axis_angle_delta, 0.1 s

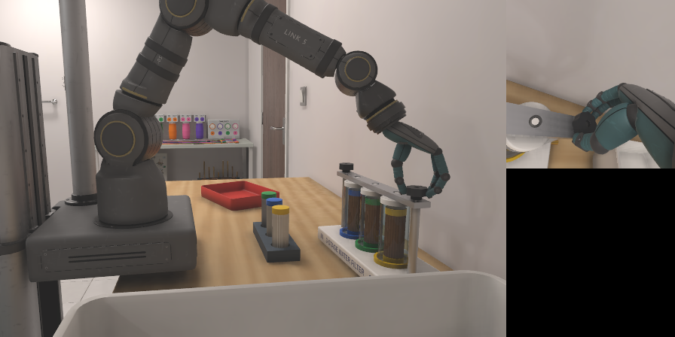R 535 -206 184, -1 0 -100, 85 -53 -1, 27, tips 13 20 104, 20 59 105, 5 59 105. Base. Camera 144 -812 328, 18 97 -16, 98 -19 0

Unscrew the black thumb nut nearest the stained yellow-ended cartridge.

position: 0.1 0.0 0.1; rotation: 0.02 0.00 1.00 27.8; gripper: 1.2; thumb: 0.1 1.3 -0.3; index: -0.1 -0.7 -0.1; middle: 0.0 -0.7 -0.2
base: 0.0 0.0 0.0
